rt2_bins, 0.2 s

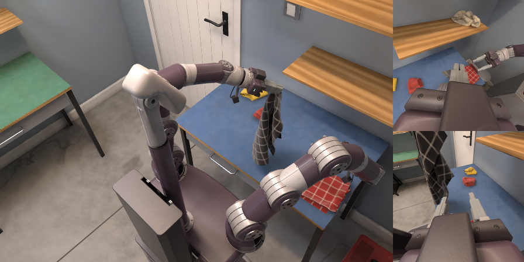R 504 -184 1051, 26 91 -33, 97 -24 9, 50. L 478 11 1234, 65 -60 -47, -67 -74 0, 2. Base. Camera -302 -460 2066, 41 51 -76, 71 -70 -9

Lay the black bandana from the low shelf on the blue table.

0 119 128 129 134 140 136 119 128 128 128 128 128 128 255 128 128 128
